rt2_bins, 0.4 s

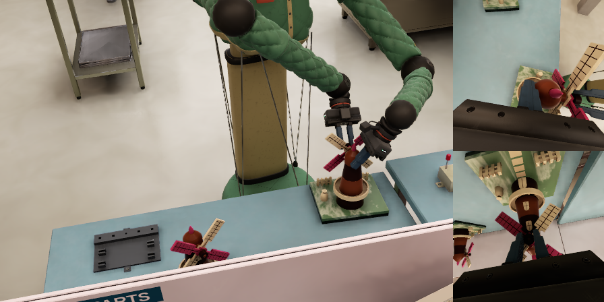R 712 38 205, 76 -16 -63, 17 98 -5, 21. L 819 15 211, -10 -58 -81, -98 17 0, 0. Base. Camera 1935 -626 1269, -77 16 -61, 27 96 -8

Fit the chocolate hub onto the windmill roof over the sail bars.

0 130 127 128 128 129 128 216 126 128 129 128 128 128 255 128 128 128
